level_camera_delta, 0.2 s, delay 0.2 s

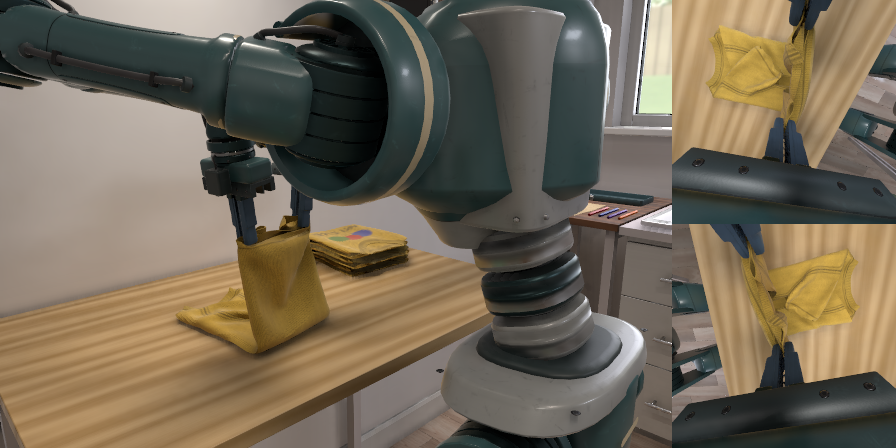R -65 202 884, -9 99 -11, -77 0 64, 4. L -141 203 782, 8 99 11, 76 1 -65, 4. Base. Camera 1186, -1 23 97, 100 2 0

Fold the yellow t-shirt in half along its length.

R498501501500500500501 L499500501500500500501 B500500500
